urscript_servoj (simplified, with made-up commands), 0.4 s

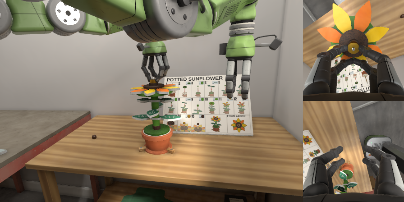R joints 20 -23 84 48 126 140 -74, 456 -337 278, 0 0 -100, -100 1 0, 49, tips 18 -33 147, 18 32 147, -18 32 146, -18 -32 147. L joints -26 13 67 23 47 -131 -29, 544 -32 301, 0 0 -100, 22 97 0, 21, tips 19 18 146, 18 -19 145, -18 -5 141, -18 6 141. Torso joints 827. Base. Camera -102 -366 402, 84 47 -26, 47 -88 -7
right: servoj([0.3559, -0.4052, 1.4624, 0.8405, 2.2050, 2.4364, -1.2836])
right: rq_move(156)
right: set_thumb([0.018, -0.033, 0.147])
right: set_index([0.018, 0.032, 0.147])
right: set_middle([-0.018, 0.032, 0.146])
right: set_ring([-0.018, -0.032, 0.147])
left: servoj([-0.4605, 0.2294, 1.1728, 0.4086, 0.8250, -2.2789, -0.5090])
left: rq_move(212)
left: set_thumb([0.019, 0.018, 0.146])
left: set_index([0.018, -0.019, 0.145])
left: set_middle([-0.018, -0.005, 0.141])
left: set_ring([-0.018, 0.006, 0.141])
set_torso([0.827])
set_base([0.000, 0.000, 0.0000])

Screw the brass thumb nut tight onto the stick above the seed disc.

right: servoj([0.3567, -0.4077, 1.4637, 0.8420, 2.2051, 2.4367, -1.2845])
right: set_index([0.018, 0.033, 0.147])
left: servoj([-0.4895, 0.2228, 1.0797, 0.5677, 0.9007, -2.3829, -1.3588])
left: rq_move(241)
left: set_thumb([0.018, -0.004, 0.136])
left: set_index([0.018, 0.011, 0.131])
left: set_middle([-0.018, 0.010, 0.132])
left: set_ring([-0.018, -0.010, 0.132])
set_base([0.000, 0.000, 0.0001])
